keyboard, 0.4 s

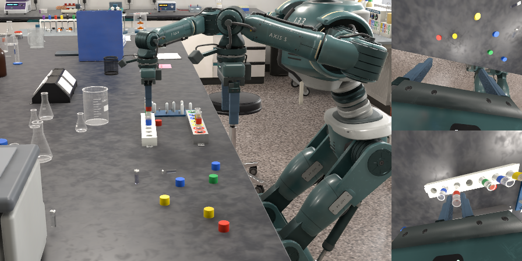R -159 493 1941, 0 100 0, -10 0 100, 19. L 79 360 1327, 0 100 1, -9 -1 100, 110. Base. Camera 613, 0 29 96, 100 0 0

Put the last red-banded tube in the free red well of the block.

R> d68 r37 s26 x8
